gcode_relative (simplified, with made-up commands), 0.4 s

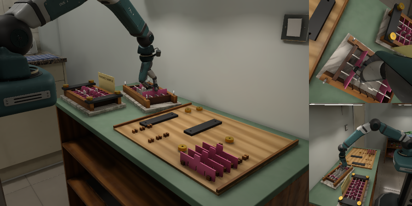R 677 138 902, 63 -20 -75, -69 30 -66, 0, tips 36 58 116, 20 44 118, 5 40 110. Base. Camera -95 -826 1254, 58 74 -33, 78 -62 -1

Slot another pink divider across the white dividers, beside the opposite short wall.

G91 G1 X1.9 Y-0.7 Z-5.2
